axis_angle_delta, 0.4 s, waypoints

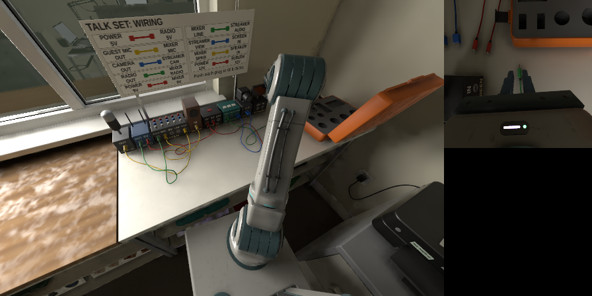R 545 -391 74, 9 -49 -87, -98 -19 1, 18. Base. Camera -2 125 548, 62 -21 -75, -32 -95 0

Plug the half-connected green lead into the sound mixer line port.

position: 0.0 -0.5 0.0; rotation: -0.24 -0.02 -0.97 1.8
base: 0.0 0.0 0.0
